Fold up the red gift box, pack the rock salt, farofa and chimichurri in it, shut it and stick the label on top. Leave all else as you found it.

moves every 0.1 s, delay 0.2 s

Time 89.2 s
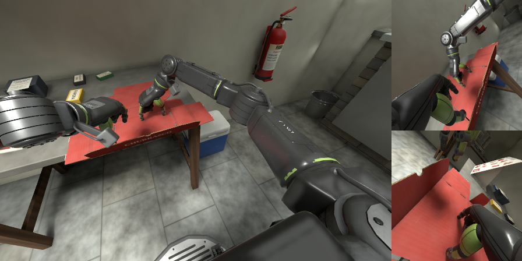C546 R454603372497600509405500467049t510504625i514594626m506544572r490540565l479539558e535563334 L439579326489596527476524406026t514482625i515425626m506457574r490460566l479462559e376537247

L467512457488487492500
Rt504496500i501500500 L483507477493492496500
Rt504495500i500501500 L496503494
L501501501499500500500
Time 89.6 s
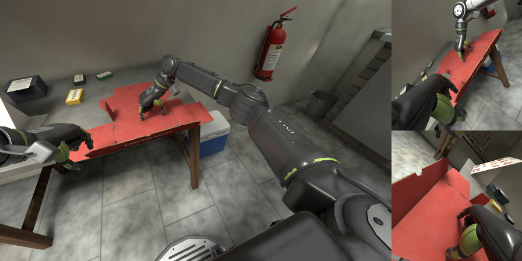C546 R454603372497600509405500467050t511504625i515594626m506544572r490540564l479540557e536564334 L423584305499600508498508400029t515483625i515423626m506457574r490460566l479462559e368543224

Rm500500501l500500501
Rr500500501
L500505501
Rt505496500i501500500 L500521501500502500500e499506497
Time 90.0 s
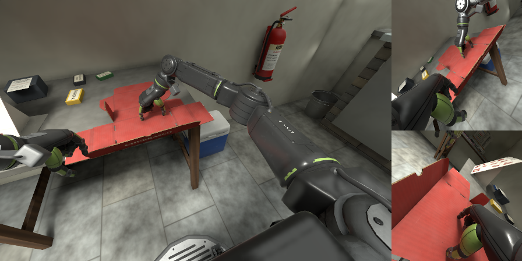C546 R454603372497600509405500467050t510504625i515594626m506544572r490540564l479539557e535564334 L422585303500600505500505400029t515484625i515423626m506457574r490460566l479462559e368543222

Ri501499500 L500528504e499508500
Rm500500499r500500499l501500499 L497517513501496500500
L496502522502487500500
Rt504496500i500501500 L498494525502479501500
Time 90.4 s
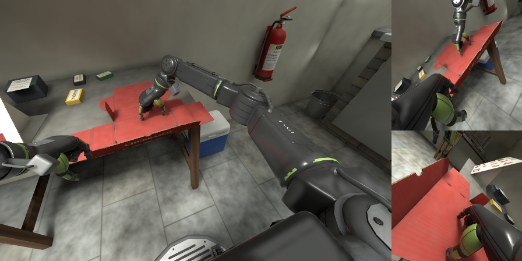C546 R454603372497600509405500467050t511504625i515594626m506544572r490540564l478539558e536564334 L421594304501600505499505400029t515484625i515423626m506457574r490460566l479462559e368546223

L501494527502474501500i500498500
Rl500500501 L505495530503472501500i500497500
Rt504495500m500500501r500500501 L509496532504473502500i499497500e521490553
L515497532504477502500i499496500e527489553
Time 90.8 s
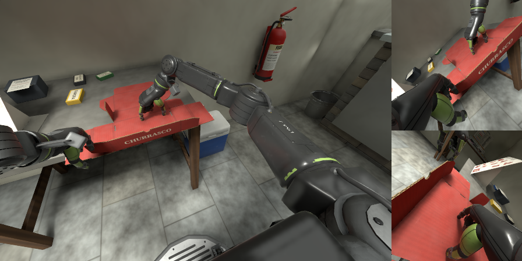C546 R454603372497600509405500467050t510504625i515594626m506544572r490540564l479539557e535564334 L420592314498600508526508404028t515484625i515425626m506457574r490460566l479462559e370543235

L519498528502486502500t500499500i500498500
L521498521501501501500i500498500
Rt504496500i500499500 L521498514501511501500t500496499i501502500
Rm500500499r500500499l500500499 L518499507501512500500t500490498i501509499m500500499r500499498l500499499
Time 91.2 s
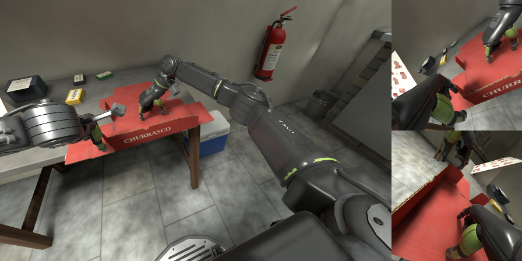C546 R454602372497600509405500467050t510504625i515594626m506544572r490540564l479539558e535563334 L425591327493599511555513418029t515484625i515423625m506457574r490460566l479462559e380540256

Rt504497500 L515500503500509500500t501482496i502517497m500500497r500500497l500499498
L514500502500506500500t502473492i503527492l501500497
Rt504496500m500500499 L513499502500504500500t504471491i504526491m500500497r500500497l501499497
L511499501t504476491m500500497r500500497
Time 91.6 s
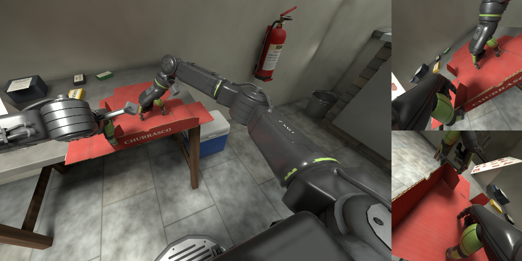C546 R454602372497600509405500467050t510504625i515594626m506544572r490540564l479539558e535563334 L432591331494599513543514411018t514476623i516430625m506457573r490460564l479461558e382540260

Ri500501500 L509499501t504481492i502512495m500500497r500500497l500500498
Ri500501500m500500501 L509499500t504480493i501515495m500500497r500500497l500500498
Rt505501500i501499500 L508499500t504478491i502519492m500500497l500500498
Rt505504500i501497500m500500499r500501499l500500499 L507500500t505478491i504520492m500500497r500499497l500499498
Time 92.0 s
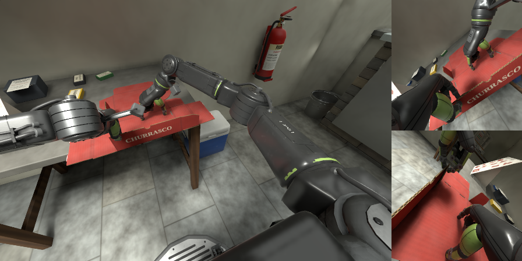C546 R454602372496600509405499467053t510500625i515593626m506544571r490540564l479539557e536564334 L436591331494599513540514409000t514461620i517444621m507457568r491460561l479460554e384540262

Rm500500497r500501498l500501498 L507501500t505477490i504522490m500500497l500499498
Rt505503501i500499500r500500497 L507501499t505479492i503520492e503496503
Ri500501500r500500498 L507500499t503487495i502512495
Rt504502501r499500500 L506499499t501498499i500502499m500500501r500500501l500500501
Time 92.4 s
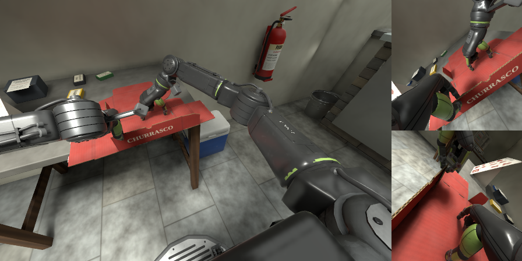C546 R454603372496600508406499467054t511499624i515592626m506544570r490541562l478540556e536564334 L438591331494599513540514410000t514461621i517445623m507457564r491459557l479459552e385539263

Rt504501501i500503500m500500501r500500501l501499501 L504494499t500500499i499499499
Rm500500502r500500502 L502486499t500502499i500497499
R502506500 L499477498t500499499i500500499
R502498500t504499500i500504500m500500502r500500502l500500502 L495470498t500501499i500498500
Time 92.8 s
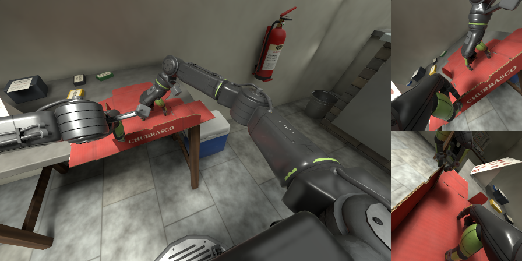C546 R454603372496600508406499467054t511499624i516591626m506544569r490541561l478540556e536564334 L439590330494599513539514409000t514463622i516443623m507457565r491459558l478459552e385539263

R503488500t504496500i500506500m500500503r500500502 L494471500499503500500t500510502i499492502m500500502r500500502l500500502
R506474499500503500500t502495499m500500503r500500502l500500502 L495481505499509501500t501512503i499490503m500500505r499500504l500500503
R515466497500506500500t500501500i499498500r500500502l500500502 L497492509498514501500t501513502i499488502m500500504l501502505
R527468496501511500500t500510501i500489501m500500499r500500501l501500500 L497497511497516501500t501509501i500492501
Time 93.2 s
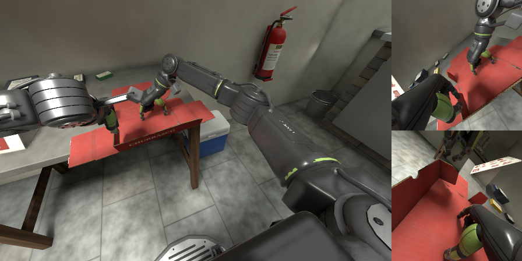C546 R455601371497600508405500468057t515498625i515596626m506543572r490541564l479539558e536563333 L438579329495599512538513408003t514466621i516440623m507457566r491459559l478459553e385534260

R537470496501515500500t500504500i500497499m500500501r500500501l500500501e548487502 L497498512498516501500t501508501i500492501m500500502r500500502l501501503e495503494
R540472495500517500500t500502500i500501500m500500501 L497498512498516501500m499500505r500500502l500500502
R539474492499517500500t500511500i500491500m500500499r500500498l500500499 L497498511498516501500t500506500i499494500r500500502
R536478490499516501500t500500499i500499500m500500501r500499500l501500500 L496498511498516501500r500500502
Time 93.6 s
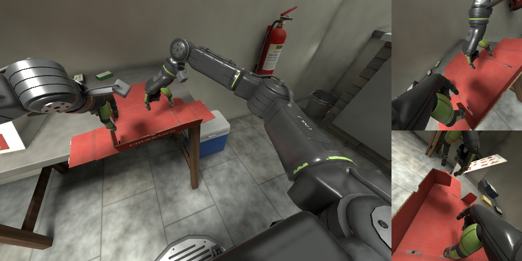C546 R467586370499600509401500485050t515502625i515591626m506543574r490541566l479539559e556556334 L436577335496599510513510401025t515481624i515426626m507457570r490459563l479461558e382535256

R533484488499516501500t500509500i500490500m500500498r500500499l501500499 L496498512498516501500t500506500i500494500
R531490484499517501500t500497499i500504499m500500501r500500501l500500501 L496498512498516501500i500496500
R528496480498517501500t500510500i500492500m500500499r500500499l500500499 L496498512498516501500t500506500i500495500
R524501477498517502500t500500499i500502499m500500501r500500501l500500501e533498486 L496498511497516501500t500504500
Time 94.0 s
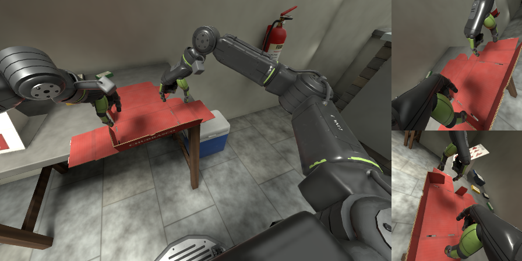C546 R481579366499600508400499507044t515507625i515587626m506543574r490540565l479539559e569554331 L435577339496600507492507401032t515486624i515420626m506457574r490459565l479461559e381537257

R523505475498517502500t500502500i500498500e533498484 L497500512497517502500t500505500i500495500
R522506475498517502500t500504500i500497500 L497503513499518502500i500496500
R523507475498517502500t501513499i501487499m500500498r500500498l500500498 L497508514499520501500t500505500i500494500
R522506474498517502500t500502500i500497500m500500501r499500500l500499500 L498514516500522501500t500504500i500496500
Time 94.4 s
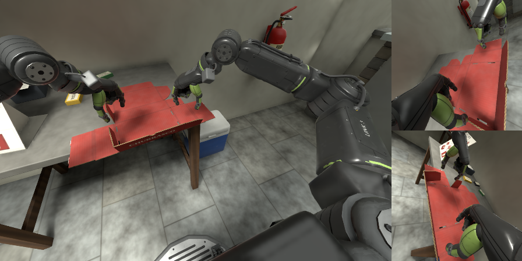C546 R492580357499600507406496533038t515511624i515585626m506543574r490540566l479539559e585553325 L433576345496600504468502405041t515492624i515415626m506457574r490459566l479461559e383539260

R521505475498516502500t500501500i500498500m500500501r500500501l500500501 L499522517500525502500t500506500i500495500e511518517
R520505477498515502500t500497500l500500501 L499527519501527502500t500504500e515520520
R516504482498512501500 L499530520502528502500t500505500i500496500
R508502490499507500500 L500532519501527502500i500497500
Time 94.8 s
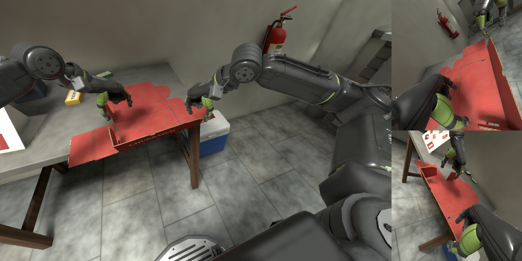C546 R502583346497600505417495556029t515517624i515578626m506543574r490540566l479539559e596554317 L432583352495600504439500421050t515497624i515409626m506457574r490459566l479461559e386546266

L500530516501522501500
L499527509501513500500
L498523502501505501500
L499521499501501501500
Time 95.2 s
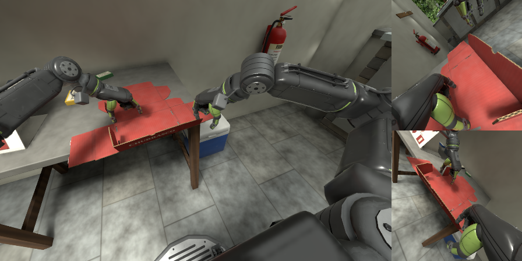C546 R506584341496600504424494565029t515516624i515577626m506543574r490540566l478539560e600554314 L432598361496600506413500451057t515502624i515404626m506457574r490459566l479461559e397557277

L500518498
L499509499
hold
Li501499500
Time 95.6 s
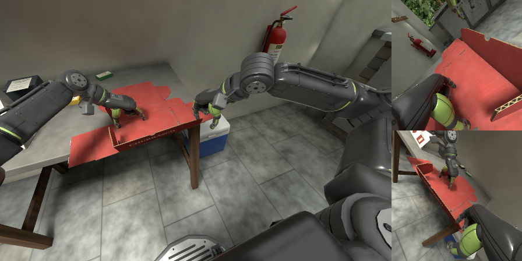C546 R506584342496600504424494565029t515516624i515577626m506543574r490540566l478539560e600554314 L432604362496600508411500453057t514503624i514405626m506457574r490459566l479461559e397560277

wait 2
Lt501498500
R499500500 Li501499499
R498500500
Lt501498501
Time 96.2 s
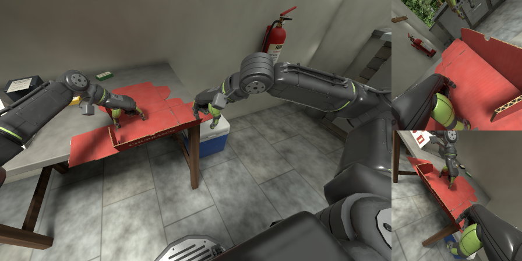C546 R506584342496600504424495565029t515516624i515577626m506543574r490540566l478539560e600554314 L432604362496600508412500453058t515503624i515405626m506457574r490459566l479461559e397560277

R499499500 Li501499500
hold
R500500500
R503512503500498500500 Lt500497501i501499501
R506527507500496500500
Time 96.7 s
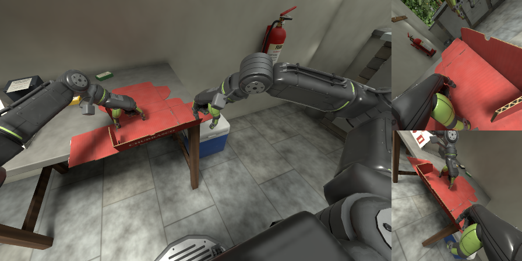C546 R506584342496600504424495565029t515516624i515577626m506543574r490540566l478539560e600554314 L432604362496600508412500453058t515503625i515404625m506457574r490459566l479461559e397560277

R503525513500500500500
R497513517500506501500 Lt501500500
R488501518501515501500 Lt500493501i500507501m500500499r500500499
R482495518502523501500 Lt501485501i501516501m501500497r500500497l500500497
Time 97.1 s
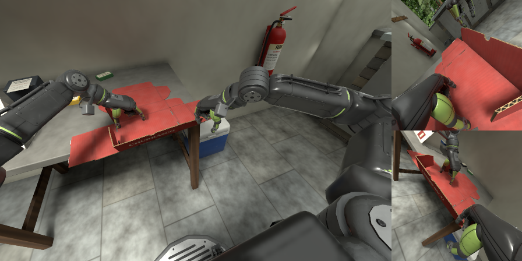C546 R507593347495600504425494566029t515516624i516576626m506543574r490540566l478539560e601557313 L432604362496600508412500453057t515502625i515405626m506457574r490459566l479461559e397560277

R476494518503527502500i499502500e466497526 Lt501477501i501524501l501500497
R473495516503528502500i499503500 L498509499m500500497r500500497
R469496512503525502500 Lt501483500i501515500m500500497r500500497l501499498
R465498508503521501500t500501501 Lt501493500i501504500m500500497l501500498
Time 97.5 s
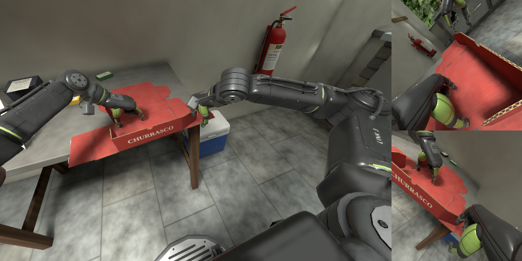C546 R499591354495600508450490586028t515516624i515576626m506543574r490540566l478539560e592557321 L432604362496600508412501453045t514496626i514414627m507457572r490460563l479461557e397560277

R466498502502510500500t500501500 Lt501500500i501497500m500500497r500500497l500500498
R470499497501497500500t500503500i500499500 Lt501504500i501494500m500500497l500500498
R478499493501490500500t500505499i501494499m500500499r500500499 Lt501506499i501492499m500500497r500499498
R484500491501488500500t500511498i501487498m500500497r500500497l500500498 Lt500508499i500491499m500499498l500499499
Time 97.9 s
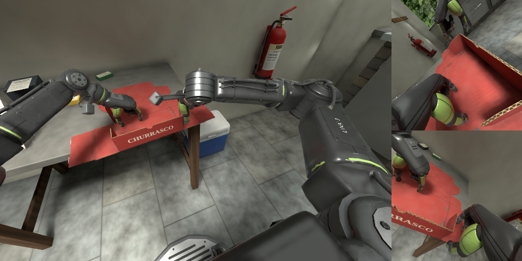C546 R485590357496599513469487594028t515517624i515577626m506543574r490540566l478539560e571557331 L433604362496600508412500453038t515490626i515418627m506456567r490460559l479460554e398560278

R488500491500491500500t501521496i503478495m500500497l501500497 Lt500509499i500490499m500499500r500499500l500499500
R490500491500495500500t503531491i504470490m500500497r500500497 Lt501509500m500500503r500500502l500500502
R491499492500497501500t505531489i504474490m500500497r500500497l501501497 Lt501508500i500495500m500501504r500500503
R492499493t505526490i503482493m500500497 Lt501506500m500501504r500500503l500501503
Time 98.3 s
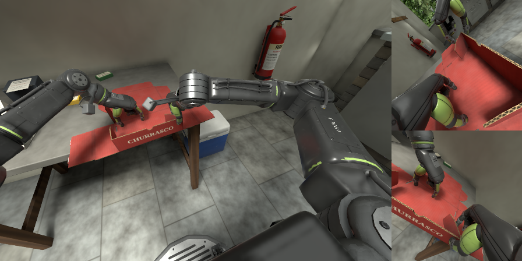C546 R479591353494599513457486589002t514532622i517556621m506543571r490540563l479539557e568558332 L432604362496600508411500453047t514494625i515410626m506456566r490459559l478460554e397560277

R493498494t505518493i502488496m500500497r500500497l500500498 Lr500500503
R493498493t505518494m500500497r500500497l500500498 Lm500500502l501500502
R494499493t505515495i502489496m500500497l500500498e494496501 Lm500500502
R494500493t505517495i502488496m500500497r499501497l500501498 Lt502499500i500499500
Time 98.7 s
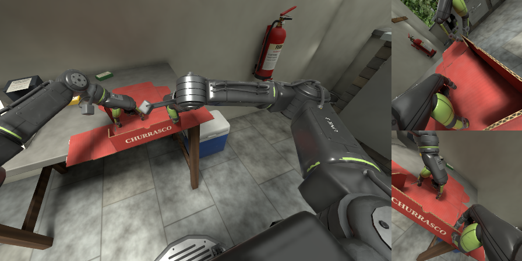C546 R478591351494599513456486589000t514537621i517554622m506544568r491540560l479540555e567558332 L432604362496600508411501454052t513499625i515408626m506457570r490459563l478461557e397560277

R495500494t505516495m500500497l500501498 Lt503495500i501503500m500500499r500500499l500500499
R496500494t505514495i502489496 L499509498499500501500t503493501i501504500m500500497r500500497l500500498
R496499494t502505498i501495498m500500501r500500501l500499500 Lt503494501i501502500m500500497
R496498496t500500499i500499499l500499501 Lt503496501i501500500m500500497r500500497l500499498
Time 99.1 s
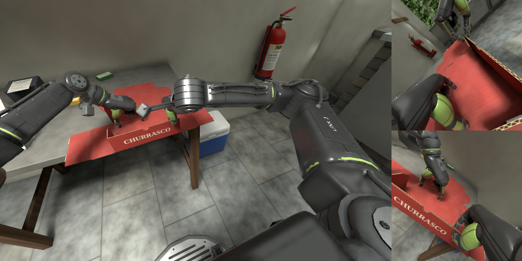C546 R477591349494599513456486589000t514538622i517555623m506544564r490541557l478541552e566558332 L432605362497600509411501454053t512501624i515409626m506457570r490459562l479460556e397561277

R498493498t500498500i500502500r501499501 Lt503497501i500499500m500499498r500500499
R500486498t500501499i500500499 Lt503498500i500498500m500499500
R503475500t500500499i500501500 L498505499t503499500i500498500m500500502r500500502l500501501
R506466504t500499499i500503500 L499500499t503502500i500495500m500500504r500501504l501502503
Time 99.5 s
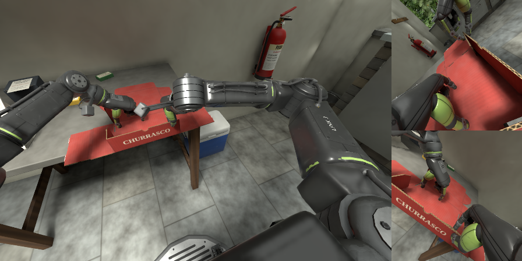C546 R476589348493599513456486589001t513534623i516556623m507544565r490540558l478540553e566557333 L433605362497600509411501454053t513501625i515409626m506456567r490459560l479459554e397561277

R515474521495499506500t501492501i499508502m500500502r500500502l501499502 L502496498499493500500t502505500i500494500m500500505r500501505
R525488541490498514500t501491502i499509502r499501505l501498503 L505493496499485500500t501504500m500500505r500500504l501501503e489492493
R530501554487497519500t501493502i499508502m500500507l500500505e547517482 L508493494500478500500m500500503r500500502l500500502e484487488
R528507559487497521500t500498501i499503501r499500504e536517483 L511495493500472499500t500499500i500502500l500500502e484487488
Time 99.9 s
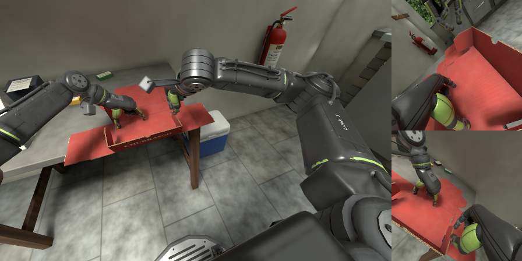C546 R482578356484599505456488589009t514529623i516563624m507544567r491540560l479539555e576554329 L433603361496600506417500445060t515504624i515402626m506456573r491460565l479461558e396559275

R521512561488497522500t500500501i499501501m500500505r500500502l500501503 L511496492499469498500t500494501i500504501m500500499l500499501
R514519560488497521500t501503500i500498500m500500503r500500503 L510498492499468498500t500499500i500500499m499500500
R507523556489498519500t501507499i501494499m500500501r500500501 L509499494499470498500t500495501i500503501m500500499
R501525551491498518500t500502500i500498500m500500501r500500501 L510498495499472497500t500502499i500499499m500500501
